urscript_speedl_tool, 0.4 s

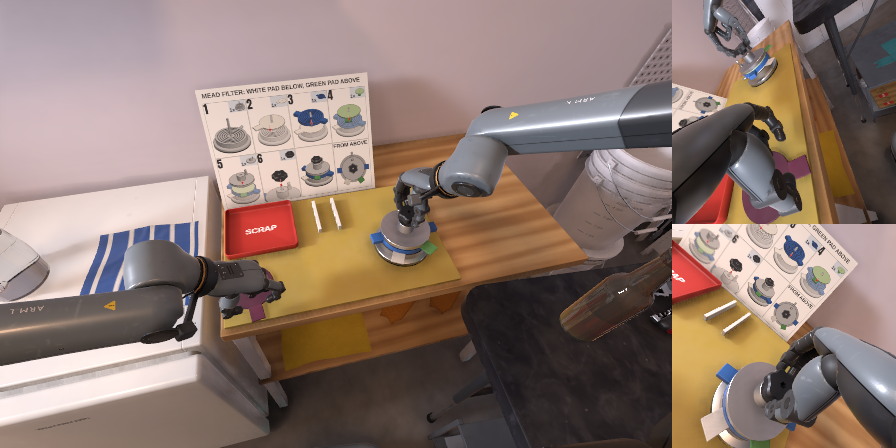R 157 500 457, -1 100 -1, -31 0 95, 40, tips 16 15 124, 26 72 125, 6 71 125, -14 43 56. L -161 577 277, -1 100 0, -85 -1 -52, 27, tips 17 -16 108, 27 -76 109, 6 -44 75, -13 -40 67. Base. Head -5 50. Camera 627, 0 77 64, 100 0 0

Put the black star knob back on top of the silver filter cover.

speedl(in_tool([-0.004, 0.000, 0.004, 0.01, 0.00, 1.55]), a=5) # right
rq_move(189) # right
set_thumb([0.000, 0.000, 0.000]) # right
set_index([0.000, 0.000, 0.000]) # right
set_middle([0.000, 0.000, 0.000]) # right
set_ring([0.000, 0.000, 0.000]) # right
speedl(in_tool([0.000, 0.000, 0.000, 0.00, 0.00, 0.00]), a=5) # left
rq_move(182) # left
set_thumb([0.000, 0.000, 0.000]) # left
set_index([0.000, 0.000, 0.000]) # left
set_middle([0.000, 0.000, 0.000]) # left
set_ring([0.000, 0.000, 0.000]) # left
set_base([0.000, 0.000, 0.000])
set_head([0.00, 0.00])
